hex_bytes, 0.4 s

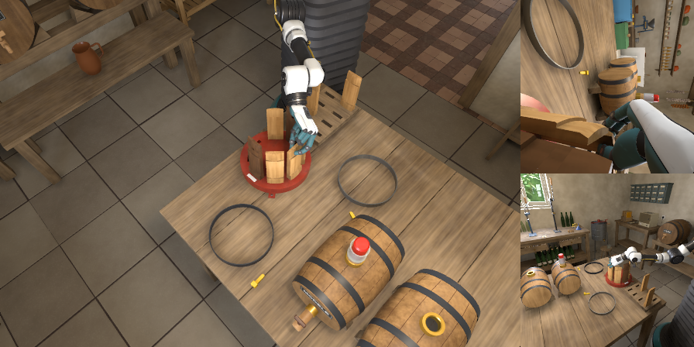R 65 967 677, -44 71 -54, 76 -2 -65, 8, tips 14 35 124, 24 58 125, 6 58 125, -10 43 56, -22 42 51. Base. Camera 1909, -4 85 52, 100 5 0

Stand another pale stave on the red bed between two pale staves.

7D480D7E5800800800DDE7E36FF846816892827808894832800800800800800800800800800
